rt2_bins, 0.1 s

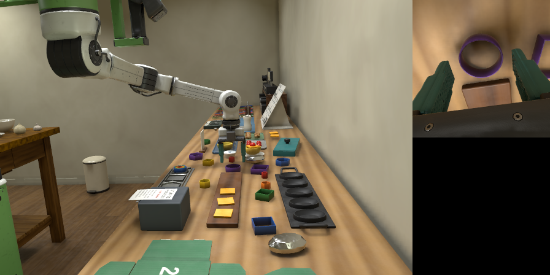R 700 397 50, 0 0 -100, 100 0 0, 73. Base. Camera 779 -837 386, -14 97 -20, 99 13 -6

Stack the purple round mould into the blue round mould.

0 128 128 121 128 128 128 58 128 128 128
